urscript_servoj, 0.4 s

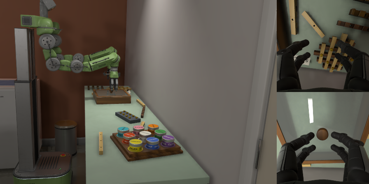R joints -10 13 59 37 125 141 41, 582 -104 94, 0 0 -100, -9 100 0, 39, tips 19 -27 146, 18 28 146, -18 29 146, -18 -28 146. L joints 0 11 72 28 56 -143 -23, 583 199 128, 0 0 -100, -19 98 0, 67, tips 19 41 147, 18 -41 147, -18 -41 147, -18 41 147. Torso joints 724. Base. Camera 405 -2165 515, 18 96 -21, 98 -17 4
servoj([-0.1827, 0.2229, 1.0367, 0.6495, 2.1857, 2.4632, 0.7086]) # right
rq_move(176) # right
set_thumb([0.019, -0.027, 0.146]) # right
set_index([0.018, 0.028, 0.146]) # right
set_middle([-0.018, 0.029, 0.146]) # right
set_ring([-0.018, -0.028, 0.146]) # right
servoj([0.0000, 0.1847, 1.2518, 0.4909, 0.9772, -2.4968, -0.3955]) # left
rq_move(120) # left
set_thumb([0.019, 0.041, 0.147]) # left
set_index([0.018, -0.041, 0.147]) # left
set_middle([-0.018, -0.041, 0.147]) # left
set_ring([-0.018, 0.041, 0.147]) # left
set_torso([0.724])
set_base([0.000, 0.000, 0.0000])

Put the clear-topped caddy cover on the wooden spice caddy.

servoj([-0.1815, 0.2112, 0.9822, 0.6910, 2.2258, 2.4080, 0.7477]) # right
rq_move(201) # right
set_thumb([0.019, -0.021, 0.146]) # right
set_index([0.018, 0.021, 0.146]) # right
set_middle([-0.018, 0.022, 0.146]) # right
set_ring([-0.018, -0.021, 0.146]) # right
set_thumb([0.019, 0.042, 0.147]) # left
set_index([0.018, -0.042, 0.147]) # left
set_middle([-0.018, -0.042, 0.147]) # left
set_ring([-0.018, 0.042, 0.147]) # left
set_base([0.000, 0.000, -0.0001])
